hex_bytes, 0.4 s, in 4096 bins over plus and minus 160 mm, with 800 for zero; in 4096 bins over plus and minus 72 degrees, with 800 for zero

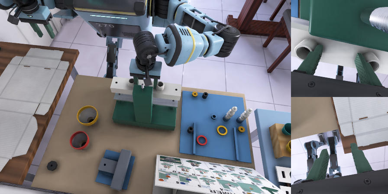R -427 548 633, 0 100 1, -99 0 14, 43. L -4 631 432, 0 100 0, -99 0 15, 64. Base. Camera 871, -1 86 51, 100 1 0

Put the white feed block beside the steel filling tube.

8008008008008008009AE80780087B800800800658800800800
